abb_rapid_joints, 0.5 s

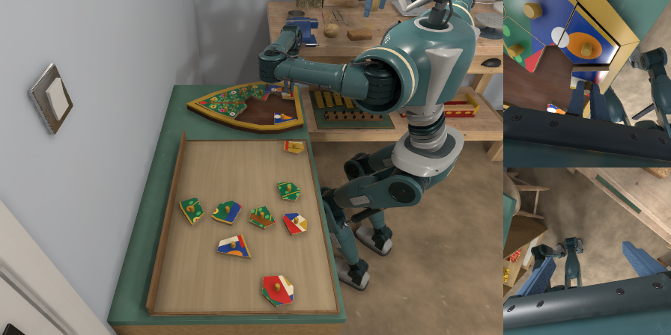R joints -12 122 31 114 -55 90 -144, 356 -323 290, 0 0 -100, 0 -100 0, 110. L joints 85 19 -92 85 -88 100 26, 446 82 66, -20 18 -96, -64 -77 -1, 11. Torso joints 304. Base. Camera -256 1040 801, 49 -51 -71, -73 -69 0
T_ROB_R: MoveAbsJ [-12.5,121.9,30.7,113.9,-55.4,90.5,-143.8], vmax, fine, tool0;
T_ROB_R: g_MoveTo 110.0;
T_ROB_L: MoveAbsJ [84.6,18.8,-92.1,84.6,-88.1,100.1,26.4], vmax, fine, tool0;
T_ROB_L: g_MoveTo 11.2;
Set_torso [304.2];
Set_base [0.0,0.0,0.0];

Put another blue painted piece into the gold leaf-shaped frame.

T_ROB_L: MoveAbsJ [83.5,18.3,-92.9,83.7,-89.2,98.9,25.5], vmax, fine, tool0;
T_ROB_L: g_MoveTo 0.2;
Set_base [-0.1,0.0,0.0];
